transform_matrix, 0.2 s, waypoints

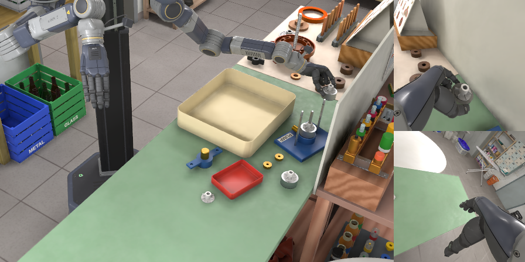R 573 -55 395, 0 0 -100, 100 0 0, 96, tips 15 -12 123, 21 106 124, 4 106 125, -13 107 122, -28 104 102. L 299 815 123, 68 35 -65, 46 -89 1, 34, tips 14 -13 125, 14 -79 125, 6 -45 63, -10 -42 56, -22 -42 51. Base. Camera 1816 -83 1268, -75 19 -64, 21 98 5
right matrix: 0.000 1.000 -0.002 0.573 1.000 0.000 -0.002 -0.055 -0.002 -0.002 -1.000 0.395; gripper: 0.096; thumb: 0.015 -0.012 0.123; index: 0.021 0.106 0.124; middle: 0.004 0.106 0.125; ring: -0.013 0.107 0.122; little: -0.028 0.104 0.102
left matrix: 0.572 0.461 0.678 0.299 0.304 -0.887 0.347 0.815 0.762 0.008 -0.648 0.123; gripper: 0.034; thumb: 0.014 -0.013 0.125; index: 0.014 -0.079 0.125; middle: 0.006 -0.045 0.063; ring: -0.010 -0.042 0.056; little: -0.022 -0.042 0.051
base: 0.000 0.000 0.000

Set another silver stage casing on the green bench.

right matrix: 0.000 1.000 -0.001 0.573 1.000 0.000 -0.001 -0.055 -0.001 -0.001 -1.000 0.394
left matrix: 0.570 0.463 0.679 0.275 0.301 -0.887 0.352 0.850 0.764 0.003 -0.645 0.097; gripper: 0.019; thumb: 0.017 -0.043 0.118; index: 0.018 -0.050 0.118; middle: 0.006 -0.044 0.063; ring: -0.011 -0.042 0.057
